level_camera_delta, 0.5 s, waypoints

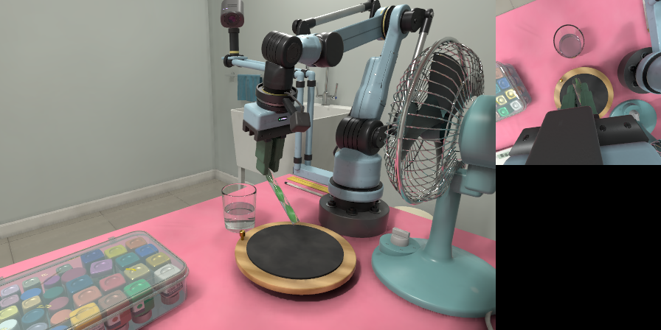R 35 185 580, -8 96 27, 85 -7 52, 13. Camera 365, 0 30 95, 100 1 0

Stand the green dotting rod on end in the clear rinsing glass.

R479459526538507522487
